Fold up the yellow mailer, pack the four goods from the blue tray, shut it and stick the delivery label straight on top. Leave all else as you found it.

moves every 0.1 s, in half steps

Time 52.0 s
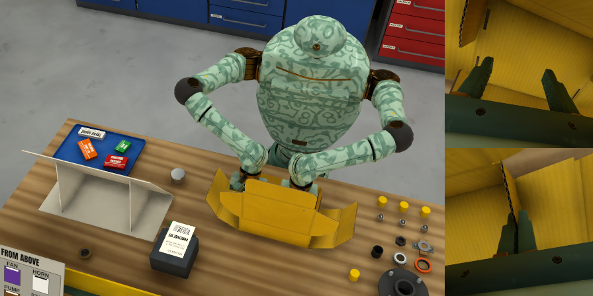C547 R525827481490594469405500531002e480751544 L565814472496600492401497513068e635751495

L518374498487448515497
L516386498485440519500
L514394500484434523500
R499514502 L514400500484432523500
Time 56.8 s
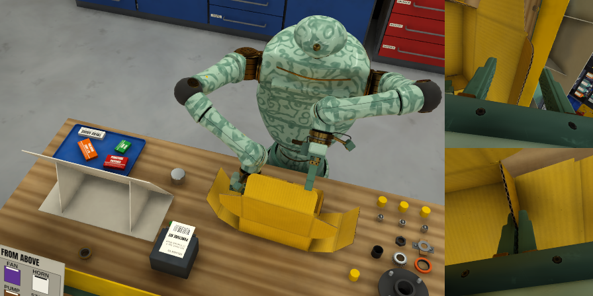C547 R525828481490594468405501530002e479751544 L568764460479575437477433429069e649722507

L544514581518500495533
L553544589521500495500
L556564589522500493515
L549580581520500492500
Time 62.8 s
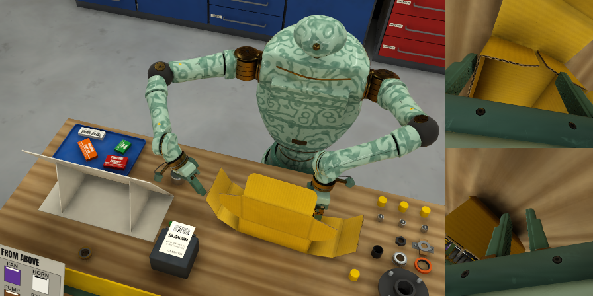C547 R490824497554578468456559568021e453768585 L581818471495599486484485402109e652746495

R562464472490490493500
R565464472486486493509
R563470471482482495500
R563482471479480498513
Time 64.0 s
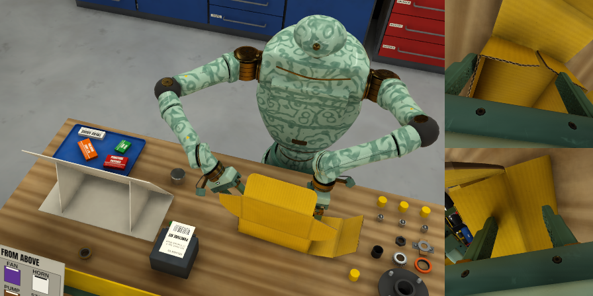C547 R526815480566567467439574529062e460769565 L581818471495599486484485402109e652746495

R518506488502496511500
R509512494504498519494 L503512499
R505516496505500528500 L503504499
R501518498506502533500 L501500498
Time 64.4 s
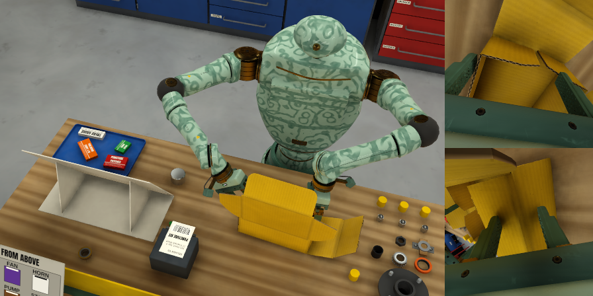C547 R528817479555578470428563530051e463764560 L581818471495599487484486402109e652746495

R501514498507502536500
R503512499509504537500
R503514499509504537500 L501502503
R503516499509502537500e543452462
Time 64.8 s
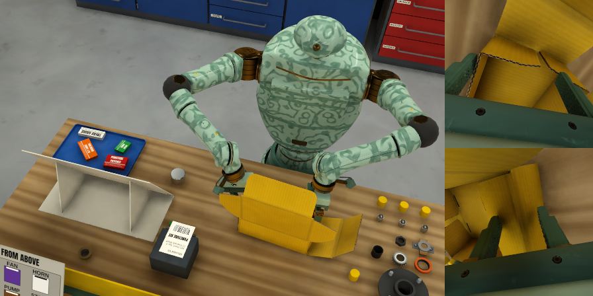C547 R528820479532591473415540535050e469756553 L582818471495599488484487402109e652746495

R503516499507500539500
R502516501506500538496
R501522503504498534500
R498526503500498532495
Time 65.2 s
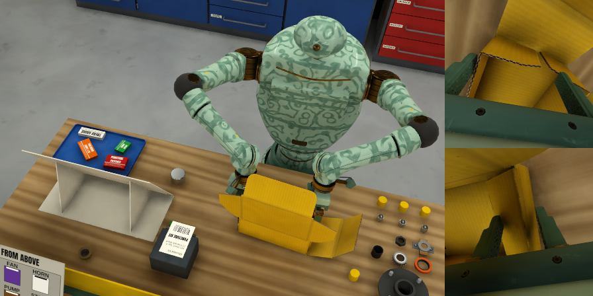C547 R528824479507597477408515535042e479747545 L582818471495599488484488402109e652746495

R495526504500498529500
R494524505498500525495
R492526504497502522500
R491524506495502518490
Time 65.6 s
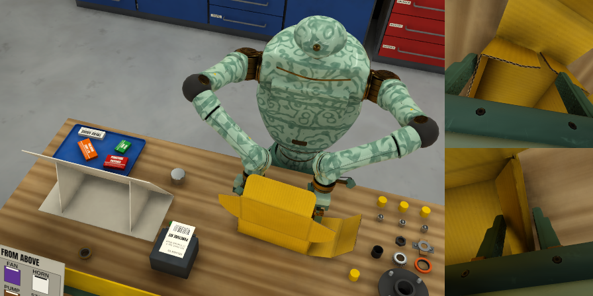C547 R527828479489596474406499535031e486745541 L582818471495599488484488402108e652746495

R489516509494502513500
R488514511494502508490
R487512508494500505500
R488512507494500505490
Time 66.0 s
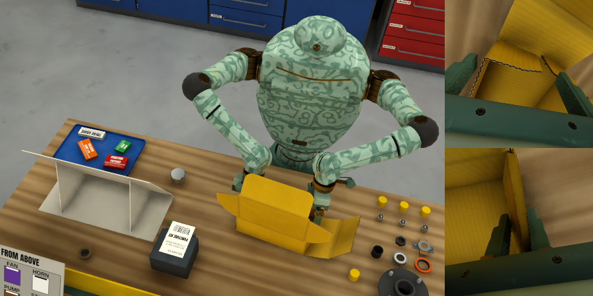C547 R525829481485594468407498536021e486744541 L582818471495599489484488402108e652746495

R491514506497500505500
R492512504498500506500
R492512504
hold
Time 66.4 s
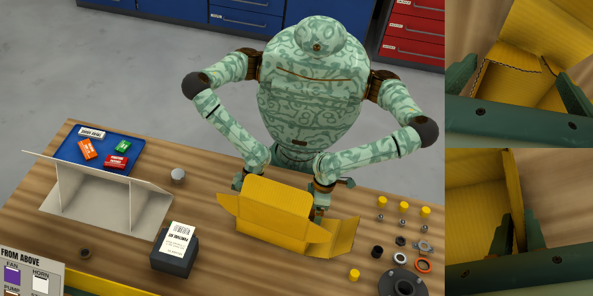C547 R525830481484592465407497536017e486743542 L582818471495599489484488402108e652746495

R495510504503502502496
hold
hold
hold
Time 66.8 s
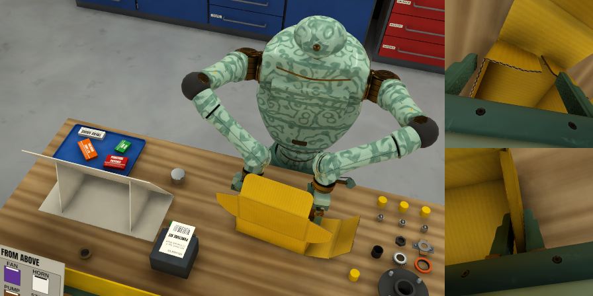C547 R524830481484593466407497536015e486743542 L582818471495599489484488402108e652746495

hold
L501498503
hold
hold
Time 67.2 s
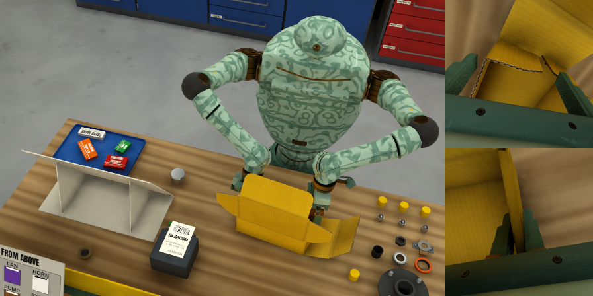C547 R524830481483593466407497536014e486743541 L582818471495599489484488402108e652746495

hold
R495516504504502508500
R492524504506504516504
R489522505509504523500
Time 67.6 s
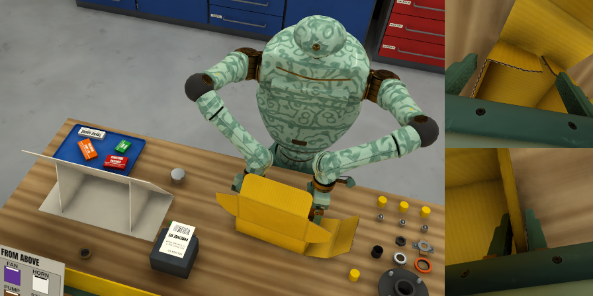C547 R523831482478592468408491537019e488743540 L582817472495599489484488402108e652746495

R488522507512502525500
R489524505508502520500
R491530506505502513500e520520482
R492536504e507528486
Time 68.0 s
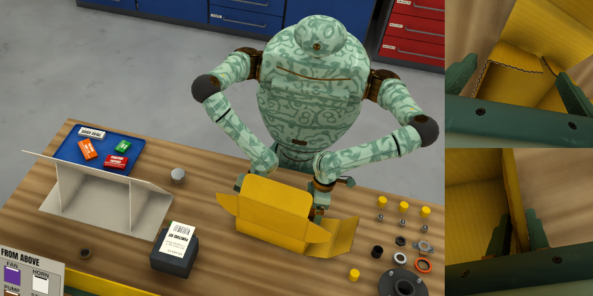C547 R522832482469591472409480537022e493743537 L582817472495599489484488402108e652746495

R494542505e508532484
R494544505503502507507e507530486
hold
hold
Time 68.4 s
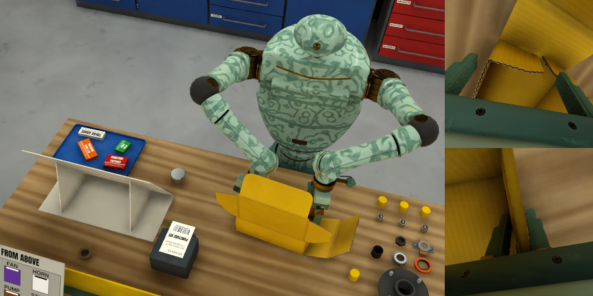C547 R522832482469591473409480537023e492745537 L582818472495599489484488402108e652746495

hold
hold
hold
hold
